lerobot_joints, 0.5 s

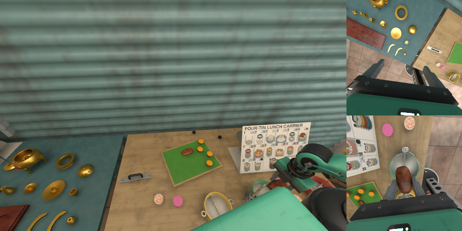R joints 83 125 -112 135 -107 67 106, 194 -529 212, 1 1 -100, -100 6 -1, 42. L joints -27 131 26 100 125 -77 25, 547 403 502, 0 0 -100, 0 -100 0, 110. Torso joints 788. Base. Head -20 40. Camera 131 -29 789, 72 -26 -64, -34 -94 0
{"right_j1.pos": 82.6, "right_j2.pos": 125.0, "right_j3.pos": -112.0, "right_j4.pos": 135.3, "right_j5.pos": -107.4, "right_j6.pos": 67.0, "right_j7.pos": 106.2, "right_grip.pos": 38, "left_j1.pos": -27.4, "left_j2.pos": 131.3, "left_j3.pos": 26.2, "left_j4.pos": 100.1, "left_j5.pos": 124.8, "left_j6.pos": -77.4, "left_j7.pos": 25.5, "left_grip.pos": 100, "t1.pos": 787.9, "forward.pos": 0.0, "left.pos": 0.0, "turn_left.pos": 0.0, "pan.pos": -20.0, "tilt.pos": 40.1}

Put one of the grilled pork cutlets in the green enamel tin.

{"right_j1.pos": 84.2, "right_j2.pos": 124.5, "right_j3.pos": -125.4, "right_j4.pos": 132.2, "right_j5.pos": -116.8, "right_j6.pos": 58.4, "right_j7.pos": 118.9, "right_grip.pos": 34, "left_j1.pos": -27.3, "left_j2.pos": 131.3, "left_j3.pos": 26.3, "left_j4.pos": 100.0, "left_j5.pos": 124.9, "left_j6.pos": -77.5, "left_j7.pos": 25.4, "left_grip.pos": 100, "t1.pos": 786.8, "forward.pos": 0.0, "left.pos": 0.1, "turn_left.pos": 0.0, "pan.pos": -19.9, "tilt.pos": 40.1}
